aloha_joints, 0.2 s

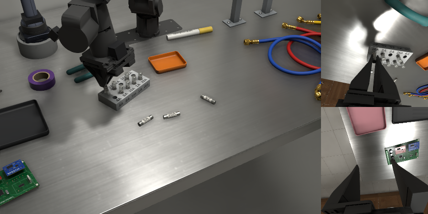R joints 1 27 72 83 89 -3, 397 -296 119, -4 1 -100, -6 100 2, 75. L joints 45 15 102 63 102 68, 280 73 54, 14 15 -98, -40 92 8, 9. Camera 966 -165 610, -65 37 -66, 48 88 1
[0.786, 0.258, 1.780, 1.106, 1.779, 1.186, 0.12, 0.010, 0.467, 1.264, 1.450, 1.556, -0.053, 1.00]

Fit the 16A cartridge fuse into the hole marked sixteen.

[0.790, 0.261, 1.783, 1.103, 1.780, 1.191, 0.05, 0.010, 0.467, 1.264, 1.450, 1.556, -0.053, 1.00]
